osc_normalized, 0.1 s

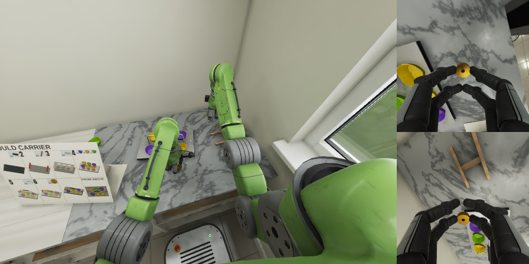R 614 -260 187, 18 -2 -98, -91 37 -18, 5, tips 18 -12 144, 18 8 143, -18 19 146, -18 -18 146. L 422 -5 92, 0 2 -100, -87 49 1, 20, tips 18 18 147, 18 -18 146, -18 -7 143, -18 7 143. Base. Head -17 49. Camera 108 -24 678, 63 -19 -76, -29 -96 0

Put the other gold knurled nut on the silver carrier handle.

[-0.027, 0.120, -0.115, 0.016, 0.032, 0.051, 0.93, 0.000, 0.000, 0.000, 0.000, 0.000, 0.000, 0.000, 0.000, 0.000, 0.000, 0.000, 0.000, 0.112, 0.127, 0.006, 0.018, -0.016, 0.085, 0.91, 0.000, 0.000, 0.000, 0.000, 0.000, 0.000, 0.000, 0.000, 0.000, 0.000, 0.000, 0.000, 0.000, 0.000, 0.000, 0.000, 0.000]
